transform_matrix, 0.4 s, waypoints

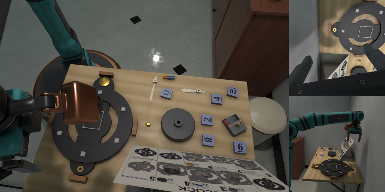R 130 -607 317, 0 0 -100, 0 100 0, 110. Base. Camera 347 -769 741, 5 47 -88, 99 -15 -3
matrix: -1.000 0.000 -0.001 0.130 0.000 1.000 0.001 -0.607 0.001 0.001 -1.000 0.317; gripper: 0.110
base: 0.000 0.000 0.000

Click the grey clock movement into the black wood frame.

matrix: -1.000 0.000 0.001 0.126 0.000 1.000 0.002 -0.608 -0.001 0.002 -1.000 0.317
base: 0.010 0.000 0.016
